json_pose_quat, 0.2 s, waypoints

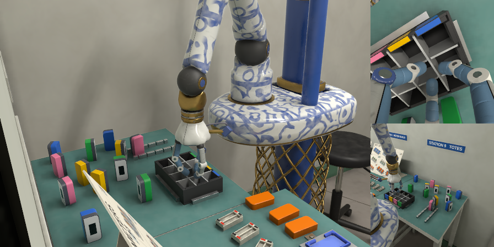R 395 189 59, 3 1 -100, 85 52 3, 20, tips 0 -18 146, 16 9 146, -16 9 146. Base. Camera 791 946 553, -41 -83 -38, -89 46 -4
{"arm": {"position": [0.395, 0.189, 0.059], "rotation": [0.011, 0.490, 0.872, 0.012], "gripper": 0.020, "thumb": [0.000, -0.018, 0.146], "index": [0.016, 0.009, 0.146], "middle": [-0.016, 0.009, 0.146]}, "base": [0.000, 0.000, 0.000]}

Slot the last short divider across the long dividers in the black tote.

{"arm": {"position": [0.399, 0.189, 0.063], "rotation": [0.011, 0.478, 0.878, 0.013], "thumb": [0.000, -0.018, 0.147]}}
